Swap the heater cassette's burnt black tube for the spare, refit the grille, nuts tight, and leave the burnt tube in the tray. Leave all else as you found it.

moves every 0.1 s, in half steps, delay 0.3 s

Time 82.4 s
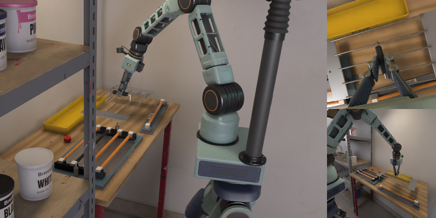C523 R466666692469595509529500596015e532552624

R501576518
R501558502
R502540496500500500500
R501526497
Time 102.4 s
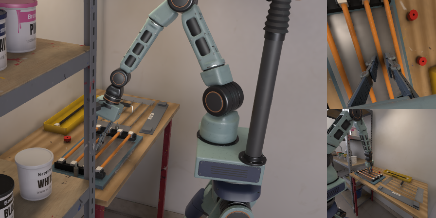C523 R448688602468594491409471528022e521550611

R525454564491534496500
R521478585491536496500
R516494597491536496500
R516500597492536498500
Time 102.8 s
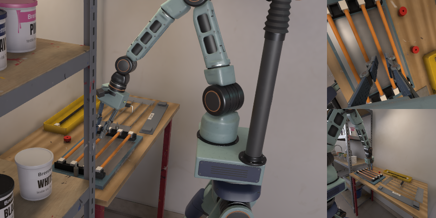C523 R454675607467594493413473542023e534543606

R515502595495536499500
R515502595495536499500
R514502593494536497500
R516502597492536498500
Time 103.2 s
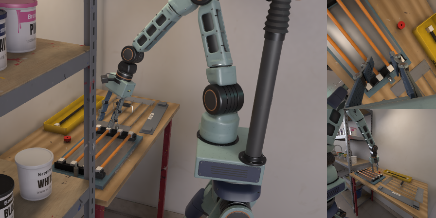C523 R458672626468595495427479565046e539543611

R516502597493536500500
R516502597495538499500
R515502595495538499500
R514502596494536501500
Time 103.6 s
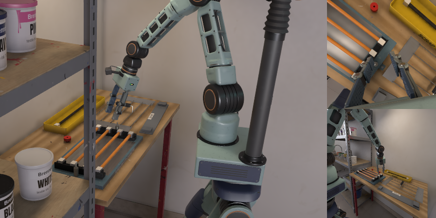C523 R462672647468595498447484584046e540545617

R516504597494536501500
R516504597494536501500
R514502593494536501500
R515502595494536501500
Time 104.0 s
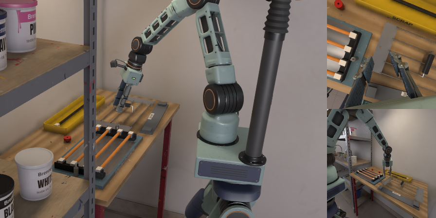C523 R466672668468595502473489596046e539549624

R515502595494536501500
R515502590494536501500
R513502571495536503500
R507502549497534502500
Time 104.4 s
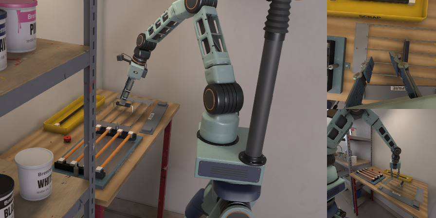C523 R470673688468595505499495600046e538555632

R503500526498522501500
hold
hold
hold
